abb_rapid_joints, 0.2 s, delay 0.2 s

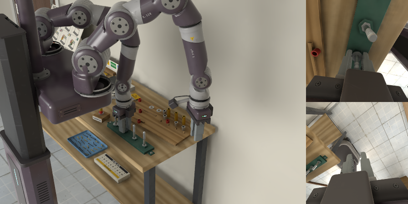R joints 42 40 10 116 0 15 -22, 319 -419 979, 0 1 -100, -34 -94 0, 20. L joints -39 74 11 106 1 -11 -42, 290 0 785, 0 0 -100, -99 -16 0, 25. Torso joints 836. Base. Camera -435 -1180 1749, 51 69 -52, 80 -60 0
T_ROB_R: MoveAbsJ [41.7,39.9,9.6,116.1,0.4,14.7,-22.2], vmax, fine, tool0;
T_ROB_R: g_MoveTo 19.8;
T_ROB_L: MoveAbsJ [-39.4,74.0,11.2,105.8,0.5,-10.9,-41.8], vmax, fine, tool0;
T_ROB_L: g_MoveTo 25.2;
Set_torso [835.8];
Set_base [0.0,0.0,0.0];

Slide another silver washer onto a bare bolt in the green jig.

T_ROB_R: MoveAbsJ [41.7,40.0,9.5,116.0,0.4,14.7,-22.2], vmax, fine, tool0;
T_ROB_L: MoveAbsJ [-39.2,74.7,11.3,105.1,0.5,-11.1,-42.0], vmax, fine, tool0;
T_ROB_L: g_MoveTo 19.2;
Set_base [-0.2,0.2,0.0];
